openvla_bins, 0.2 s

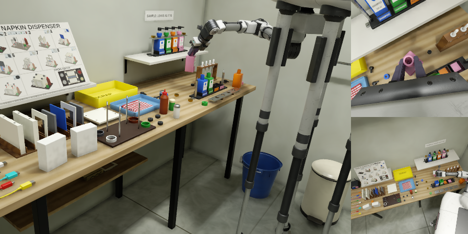R 97 -383 1866, -46 48 75, 79 -17 59, 24. Base. Camera 581, 8 -92 -38

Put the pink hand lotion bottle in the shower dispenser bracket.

163 121 138 127 142 134 46 128 128 128
